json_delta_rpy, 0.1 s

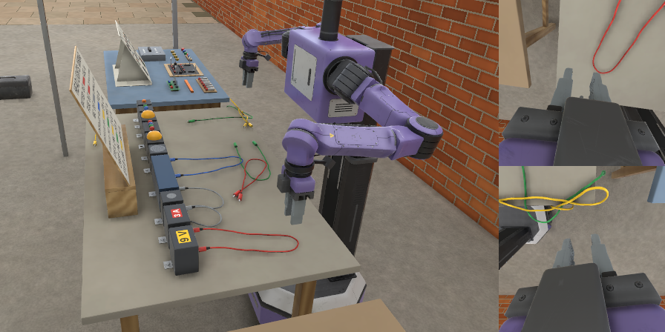R 160 -564 920, 7 3 -100, 19 -98 -2, 30. L 357 549 948, 0 0 -100, 2 -100 0, 30. Base. Camera 744 1380 1569, -27 -84 -47, -96 28 5

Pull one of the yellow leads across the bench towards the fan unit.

{"right": {"position": {"x": -0.3, "y": 0.9, "z": -3.1}, "rotation": {"roll": 0.2, "pitch": -1.6, "yaw": -0.3}}}
